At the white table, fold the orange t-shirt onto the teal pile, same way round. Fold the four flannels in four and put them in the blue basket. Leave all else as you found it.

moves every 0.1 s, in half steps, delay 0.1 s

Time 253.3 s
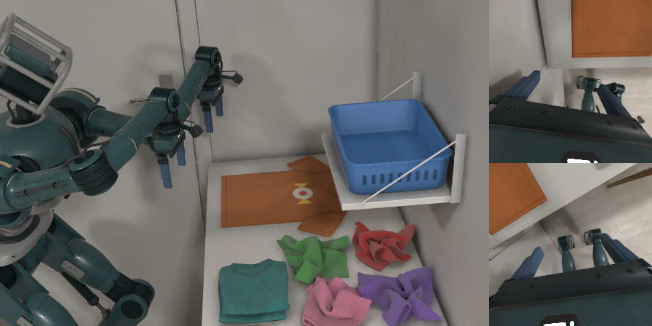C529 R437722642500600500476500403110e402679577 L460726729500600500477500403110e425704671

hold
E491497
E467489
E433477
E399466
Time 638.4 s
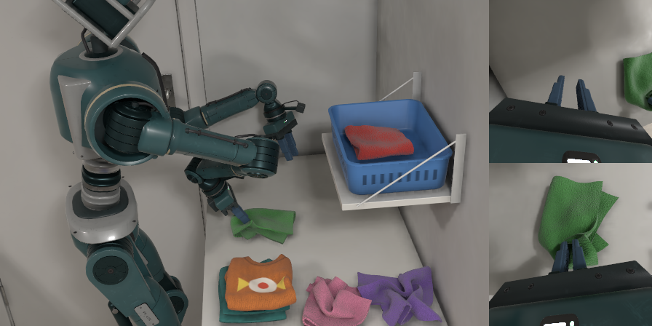C529 R481768651552585511519500402009e494687593 L519749706531593480445500416024e429718714

R498500498498498500500
hold
hold
hold
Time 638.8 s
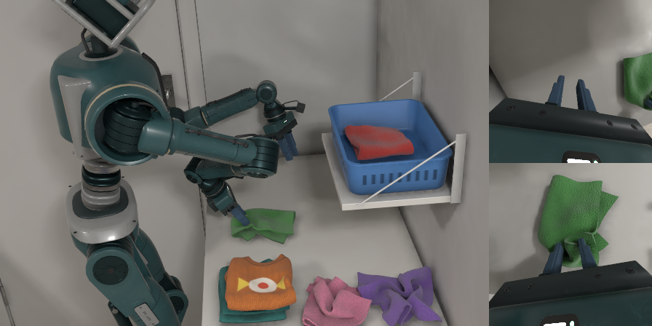C529 R480768651552585510520500402030e494687593 L519749706531593480445500416024e429718714

R500484500500500500516
R502466500500500502500
R508446499500500504500
R516436495499502506500e524454480
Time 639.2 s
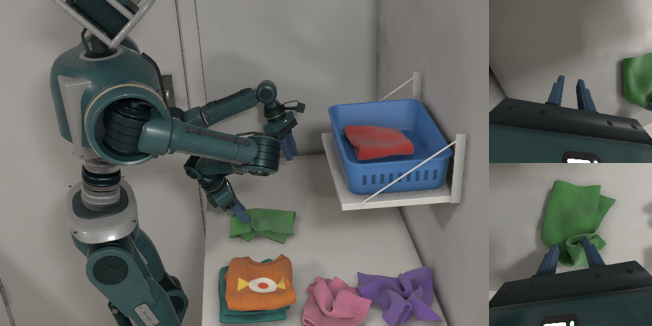C529 R481759651550586510520500402046e496683592 L519749706531593480445500416024e429718714

R531444485499502510500e525448466
R548462474497500514500e525448446
R559476465497500514500e520456435
R564486461499500510500e514462433
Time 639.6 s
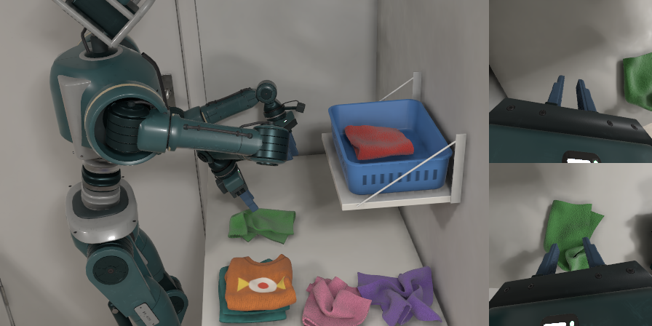C529 R490752646543590509520500402046e501673582 L519749706531593480445500416024e429718714

R564492459499500508500
R564496459497500508500
R553498466497500508500
R538498475
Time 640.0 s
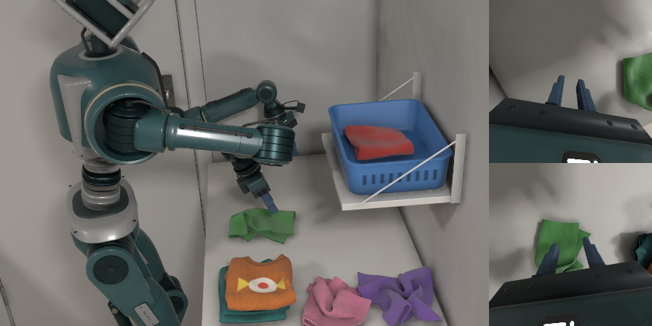C529 R502751639538592508520500402046e502667570 L519749706531593480445500416024e429717714

R519498488
R506500497
hold
hold
R498504500498494502496
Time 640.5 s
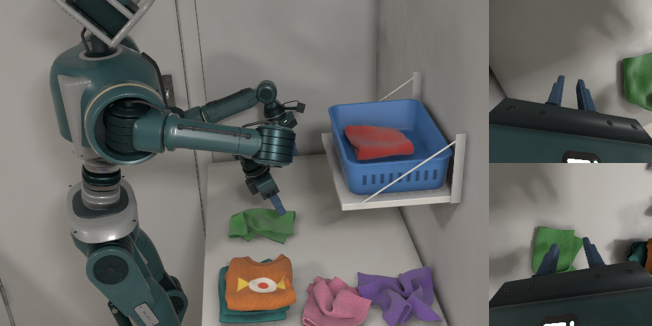C529 R505751637537593508520500402046e502667568 L519749706531593480445500416024e429717714

R496506500496486504500
R496510498495476508500
R496514498493470509500e502486498
R496516498491468509500e504482502
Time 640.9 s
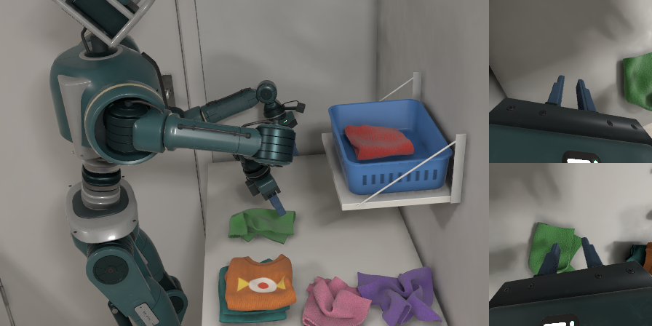C529 R504753636531594509535498406042e502665567 L519749706531593480445500416024e429717714

R494514499491466509500
R492514497491466509500
R494514495491468509500
R494516495491468509500
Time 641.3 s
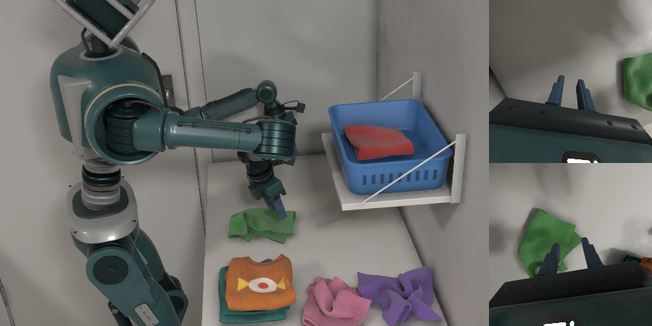C529 R503756636524597510554495416042e503663568 L519749706531593480445500416024e429718714

R494514497491466509500
R494514495491466509500
R492514495493466509500
R494516495493468509500e503490514
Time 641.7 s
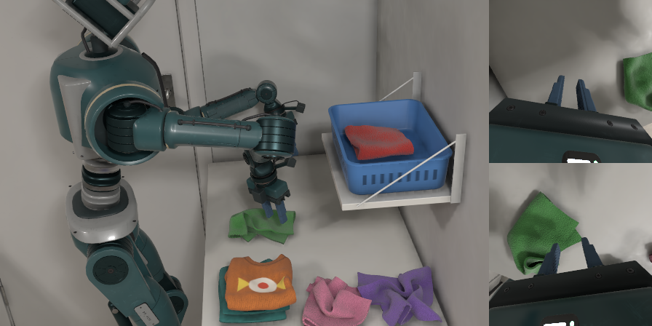C529 R502759635515598508573495431042e503662569 L519749706531593480445500416024e429718714

R494516497491468509500e502492518
R494514497491466509500e501500514
R492514495491466509500e498514502
R495516494491466509500e498520502
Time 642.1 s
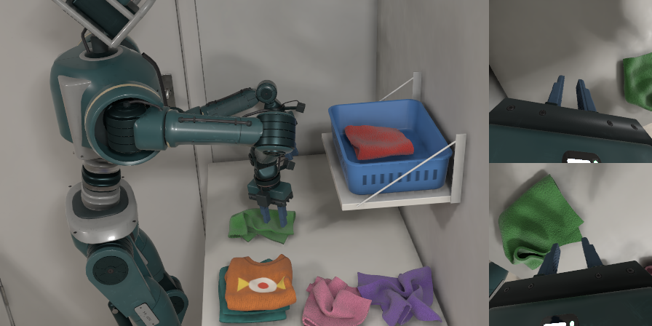C529 R501762635507600505587497451042e503662572 L519749706531593480445500416024e429717714

R497514494491468507500e498520504
R494510495493474507500e499510506
R496506496495482506500
R498504498498490504500
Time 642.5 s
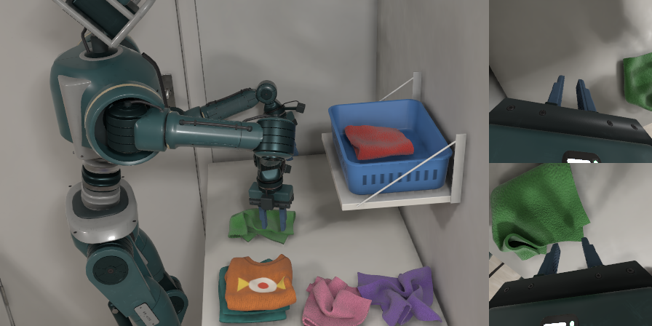C529 R499764633500600501595500470042e503665573 L519749706531593480445500416024e429718714

hold
hold
R502524504500504498496
R501546508500506498500
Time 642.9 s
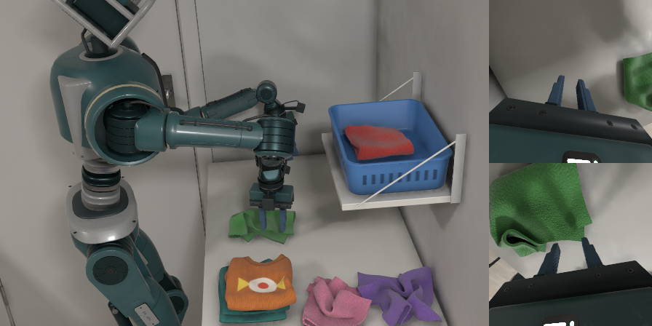C529 R499765633499600500596501473040e503666574 L519749706531593480445500416024e429718714

R499538506
R500512504500502498500
R500500500
hold
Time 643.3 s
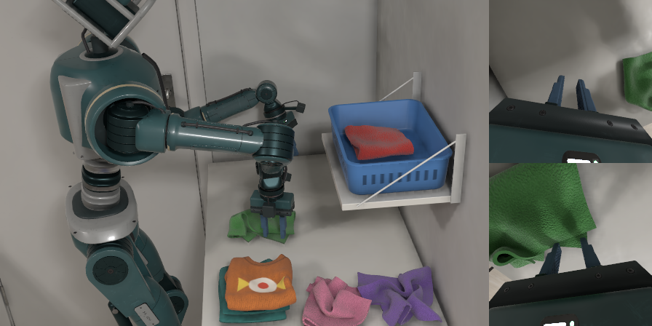C529 R499771634501600500595499470038e502670576 L519749706531593480445500416024e429718714

hold
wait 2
R500502500
R500504500
R500506500
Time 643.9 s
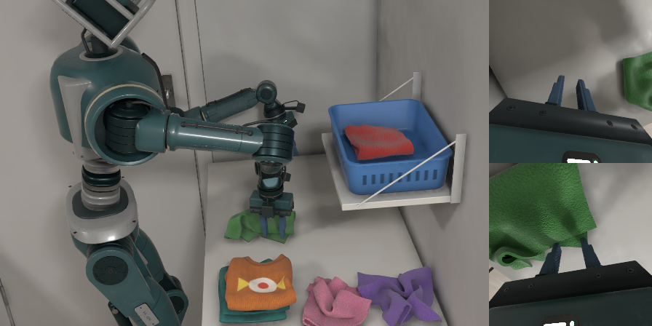C529 R499772634501600500595499470038e502670575 L519749706531593480445500416024e429718714

R500506500
R500506500
R500506502
R500506502
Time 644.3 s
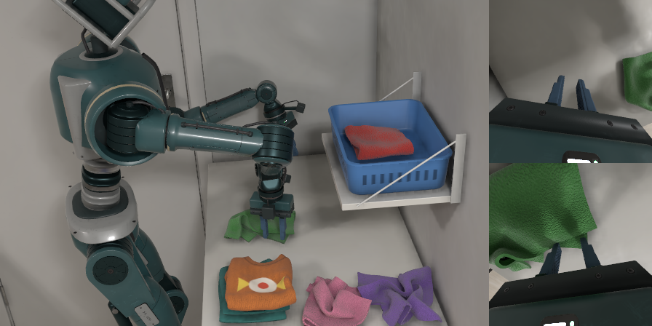C529 R500773634501600500595499470038e502671576 L519749706531593480445500416024e429718714

R500506500
R500506500
R500506500
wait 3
R500506500500500500497
hold
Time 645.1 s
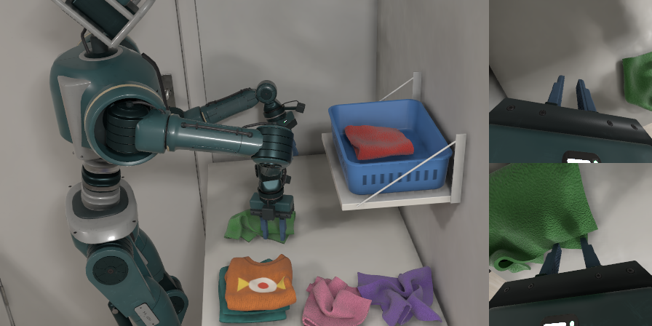C529 R500773634501600500595499470038e502671576 L519749706531593480445500416024e429718714

R500504500
R500504498500500500497
hold
R500506498498500500497
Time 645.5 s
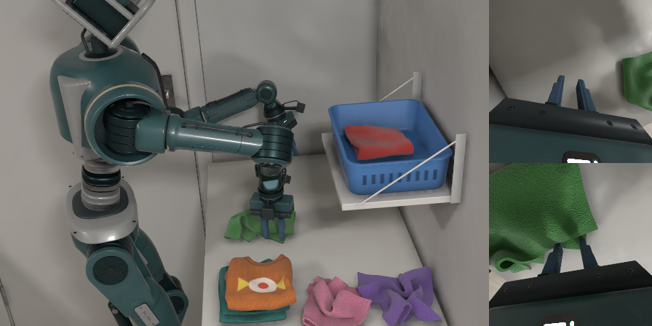C529 R500773635501600500595499470032e502671576 L519749706531593480445500416024e429718714

hold
R500506498500500502497
hold
R500506498500500500497
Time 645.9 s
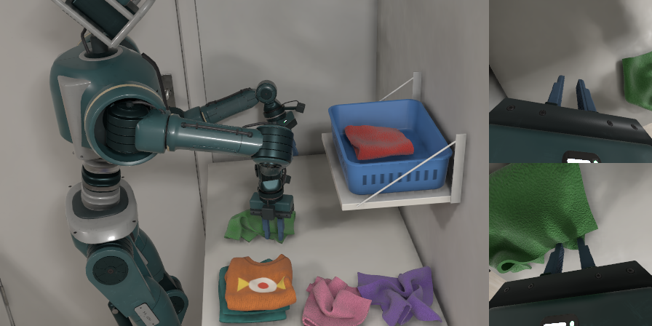C529 R500773635500600500596500470027e502671576 L519749706531593480445500416024e429718714

hold
R500504498498500500497
hold
R500506498500500500497
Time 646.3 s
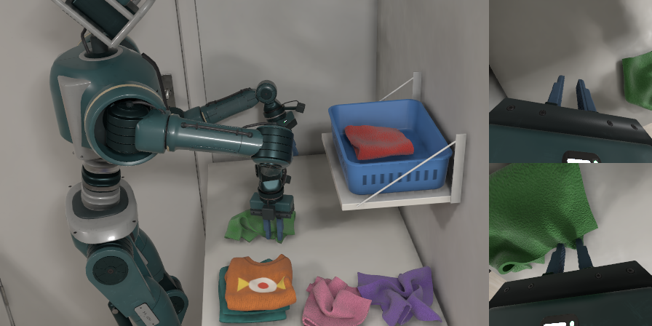C529 R500773635501600500596499470022e502671576 L519749706531593480445500416024e429718714

hold
R500506498500500500497
hold
R500506498498500500497
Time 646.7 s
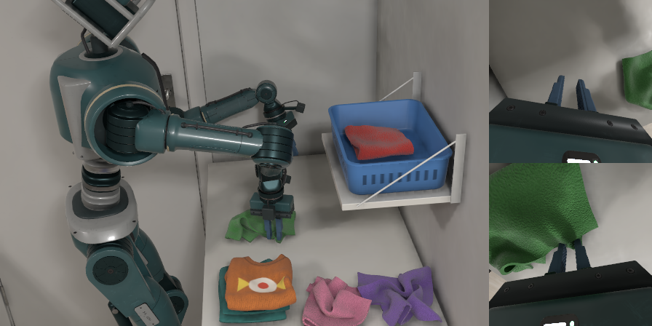C529 R500773635501600500596499470017e502671576 L519749706531593480445500416024e429718714

hold
R500506498500502500497
hold
R498504498500500502497
